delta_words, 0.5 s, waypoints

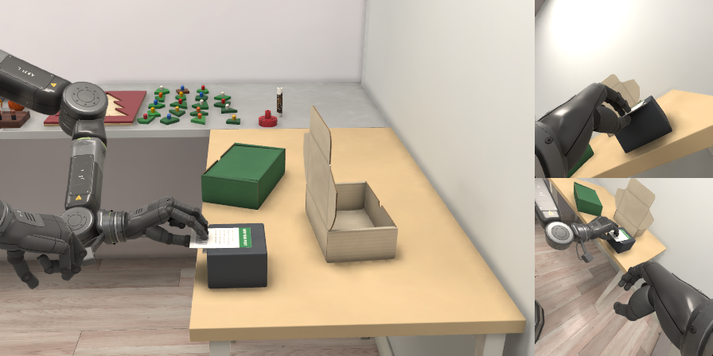R -320 502 787, -3 98 18, 84 -7 53, 31, tips 14 24 124, 23 70 125, 6 70 125, -10 40 66, -22 39 60. L -128 580 1035, 85 53 5, -53 85 -3, 3, tips 15 -42 124, 23 -60 125, 6 -60 126, -10 -40 66, -22 -39 60. Base. Camera 1455, 0 40 92, 100 -1 0

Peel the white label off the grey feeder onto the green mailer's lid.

R right 0 tipaway 0 open 1t500500500i500500500m500500500r500500500l500500500 L right 1 tipaway 0 close 3t503476487i498516494m499516492r500500495l501499496 B500500500
